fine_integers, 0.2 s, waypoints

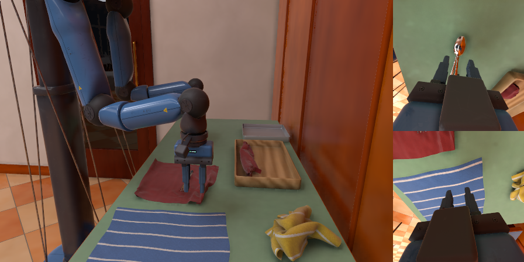R 473 -370 109, 0 0 -100, 100 0 0, 30. L 395 259 60, 0 1 -100, 100 6 0, 44. Base. Camera 568 -1043 468, -12 95 -29, 99 13 -1
47344,-36990,10871,22227,22199,-45,3046,39506,25891,6026,-21471,-22900,-91,4390,0,0,0

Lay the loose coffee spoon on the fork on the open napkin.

47320,-36981,10853,22229,22201,-41,3046,39407,23475,4873,-21571,-22810,-90,3790,-2,-7,-2
